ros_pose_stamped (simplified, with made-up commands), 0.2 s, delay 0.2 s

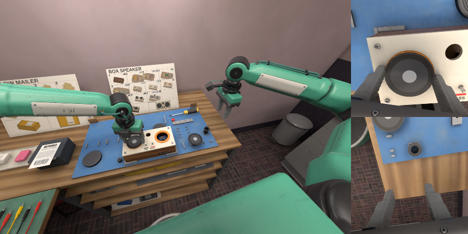R 477 -377 181, 0 -1 -100, 100 -6 0, 46. L 512 51 95, 0 0 -100, -33 -94 0, 73. Base. Camera 133 -28 573, 68 -23 -70, -32 -95 0
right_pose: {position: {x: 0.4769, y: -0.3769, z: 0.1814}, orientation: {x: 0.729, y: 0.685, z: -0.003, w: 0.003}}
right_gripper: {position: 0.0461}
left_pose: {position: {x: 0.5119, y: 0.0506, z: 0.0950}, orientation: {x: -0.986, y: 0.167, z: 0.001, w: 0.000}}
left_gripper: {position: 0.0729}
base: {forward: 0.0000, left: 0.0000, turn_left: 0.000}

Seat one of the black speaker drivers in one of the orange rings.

right_pose: {position: {x: 0.4768, y: -0.3770, z: 0.1815}, orientation: {x: 0.729, y: 0.685, z: -0.003, w: 0.003}}
left_pose: {position: {x: 0.5120, y: 0.0500, z: 0.0952}, orientation: {x: -0.986, y: 0.167, z: 0.001, w: 0.001}}
left_gripper: {position: 0.0839}
